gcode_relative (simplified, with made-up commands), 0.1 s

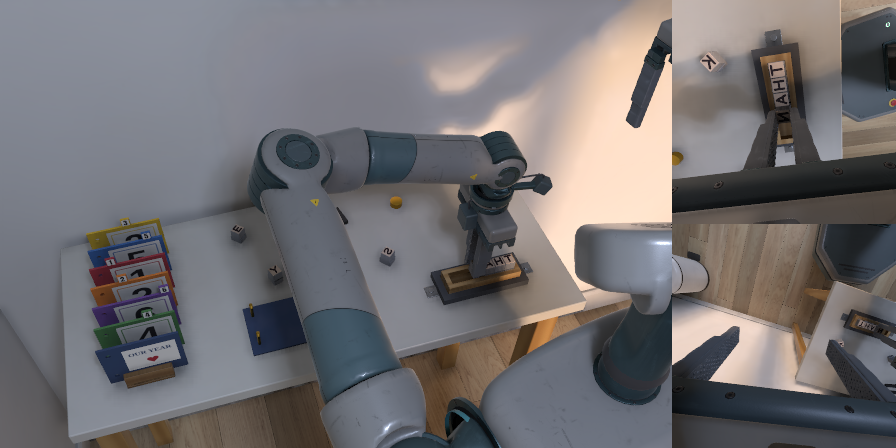R 441 -450 312, 0 0 -100, 0 100 0, 128. L 457 -128 54, 0 0 -100, -99 17 0, 19. Base. Camera -157 427 1083, 60 -27 -76, -43 -90 -1

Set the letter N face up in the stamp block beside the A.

T2 G91 G1 X-0.8 Y-1.0 Z-2.4 A0.0 B0.0 C0.0 S0.0
